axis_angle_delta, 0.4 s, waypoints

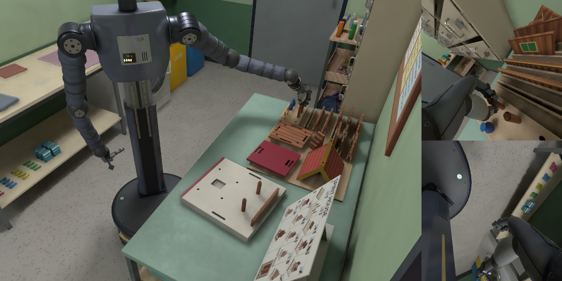R -157 -172 558, -63 68 -39, -27 -65 -71, 96, tips 15 -12 123, 21 106 124, 4 106 125, -13 107 122, -28 104 102. L 114 840 897, -2 6 -100, 25 -97 -6, 7, tips 15 -35 124, 24 -57 126, 6 -59 125, -10 -40 60, -21 -40 54. Base. Camera 1388 -75 1821, -75 23 -62, 29 96 1

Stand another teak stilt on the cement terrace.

right position: 0.0 0.0 0.0; rotation: -0.59 -0.56 0.58 0.4
left position: 0.0 0.0 2.6; gripper: 0.0; thumb: 0.2 -1.6 -0.5; index: -0.2 0.9 -0.3; middle: -0.1 0.7 -0.3; ring: 0.0 0.0 -0.1; little: 0.0 -0.2 -0.3
base: 0.0 0.0 0.0
